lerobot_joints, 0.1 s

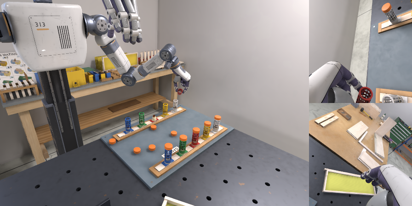R joints 112 10 -88 73 -104 85 -116, 633 30 1337, 0 0 -100, 100 0 0, 96, tips 15 -12 123, 21 106 124, 4 106 125, -13 107 122, -28 104 102. L joints 3 27 26 115 9 -102 14, 410 514 1006, -21 5 -98, -78 -61 14, 10, tips 15 -29 124, 16 -63 125, 7 -44 65, -10 -41 58, -22 -40 52. Torso joints 833. Base. Camera 1039 -214 1378, -69 59 -43, 65 76 1
{"right_j1.pos": 112.1, "right_j2.pos": 9.6, "right_j3.pos": -88.0, "right_j4.pos": 72.8, "right_j5.pos": -103.7, "right_j6.pos": 85.2, "right_j7.pos": -116.4, "right_grip.pos": 100, "right_thumb_x.pos": 15.0, "right_thumb_y.pos": -12.0, "right_thumb_z.pos": 123.1, "right_index_x.pos": 21.1, "right_index_y.pos": 105.6, "right_index_z.pos": 124.2, "right_middle_x.pos": 4.0, "right_middle_y.pos": 106.3, "right_middle_z.pos": 125.3, "right_ring_x.pos": -12.5, "right_ring_y.pos": 106.7, "right_ring_z.pos": 121.6, "right_little_x.pos": -28.1, "right_little_y.pos": 104.4, "right_little_z.pos": 102.2, "left_j1.pos": 2.5, "left_j2.pos": 27.5, "left_j3.pos": 26.2, "left_j4.pos": 114.9, "left_j5.pos": 9.1, "left_j6.pos": -102.2, "left_j7.pos": 14.2, "left_grip.pos": 10, "left_thumb_x.pos": 15.5, "left_thumb_y.pos": -28.6, "left_thumb_z.pos": 124.0, "left_index_x.pos": 15.6, "left_index_y.pos": -63.3, "left_index_z.pos": 125.4, "left_middle_x.pos": 6.6, "left_middle_y.pos": -43.7, "left_middle_z.pos": 64.9, "left_ring_x.pos": -9.9, "left_ring_y.pos": -41.1, "left_ring_z.pos": 57.5, "left_little_x.pos": -21.6, "left_little_y.pos": -40.2, "left_little_z.pos": 52.5, "t1.pos": 833.1, "forward.pos": 0.0, "left.pos": 0.0, "turn_left.pos": 0.0}

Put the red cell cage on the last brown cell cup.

{"right_j1.pos": 112.1, "right_j2.pos": 9.5, "right_j3.pos": -88.1, "right_j4.pos": 72.8, "right_j5.pos": -103.8, "right_j6.pos": 85.2, "right_j7.pos": -116.4, "right_grip.pos": 100, "right_thumb_x.pos": 14.9, "right_thumb_y.pos": -12.0, "right_thumb_z.pos": 123.1, "right_index_x.pos": 21.1, "right_index_y.pos": 105.6, "right_index_z.pos": 124.3, "right_middle_x.pos": 3.9, "right_middle_y.pos": 106.3, "right_middle_z.pos": 125.3, "right_ring_x.pos": -12.6, "right_ring_y.pos": 106.7, "right_ring_z.pos": 121.6, "right_little_x.pos": -28.1, "right_little_y.pos": 104.4, "right_little_z.pos": 102.2, "left_j1.pos": 0.0, "left_j2.pos": 24.2, "left_j3.pos": 34.4, "left_j4.pos": 118.7, "left_j5.pos": 26.4, "left_j6.pos": -99.5, "left_j7.pos": 5.4, "left_grip.pos": 0, "left_thumb_x.pos": 17.1, "left_thumb_y.pos": -46.1, "left_thumb_z.pos": 118.6, "left_index_x.pos": 18.6, "left_index_y.pos": -44.8, "left_index_z.pos": 119.2, "left_middle_x.pos": 6.5, "left_middle_y.pos": -43.6, "left_middle_z.pos": 64.1, "left_ring_x.pos": -9.9, "left_ring_y.pos": -41.7, "left_ring_z.pos": 56.3, "left_little_x.pos": -21.3, "left_little_y.pos": -40.5, "left_little_z.pos": 52.0, "t1.pos": 833.1, "forward.pos": 0.0, "left.pos": 0.1, "turn_left.pos": 0.0}
